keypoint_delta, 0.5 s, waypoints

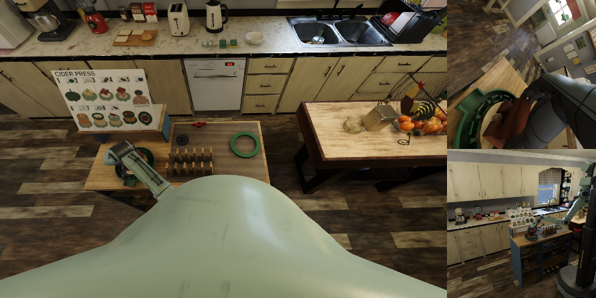R -514 791 374, 2 94 33, -100 1 3, 94, tips 20 0 149, 27 113 150, 5 114 150, -17 108 145. Base. Camera 1743, 0 87 50, 100 0 0

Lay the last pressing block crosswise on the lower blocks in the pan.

R500517500484499500514499499t501529500i499481501m500488500r500500500 B500500500
